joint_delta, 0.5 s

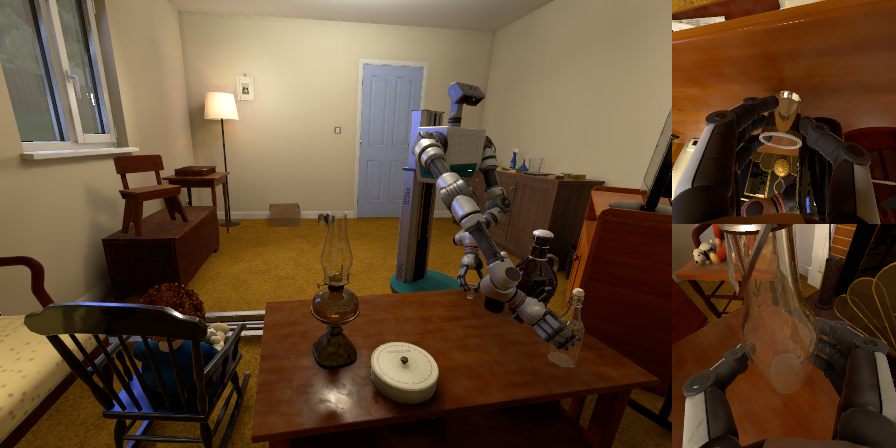R joints 61 31 -127 24 -123 -33 -36, 755 -416 97, 83 33 -46, 37 -93 0, 65, tips 0 -43 145, 23 38 147, 0 40 147, -23 38 147. L joints 35 -11 -106 68 8 -50 -22, 387 -269 45, 34 -44 -83, 70 71 -9, 34, tips 0 26 144, 23 -15 146, 0 -26 146, -23 -20 146. Torso joints 544. Base. Camera 915 -1457 652, -75 60 -28, 62 78 2

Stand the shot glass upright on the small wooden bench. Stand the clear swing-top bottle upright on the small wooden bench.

R624616500735527587408485t500525496i500486498m500486499r500485498 L563525532672552365492485t500479493i500511496m500513497r500511497 B500500500
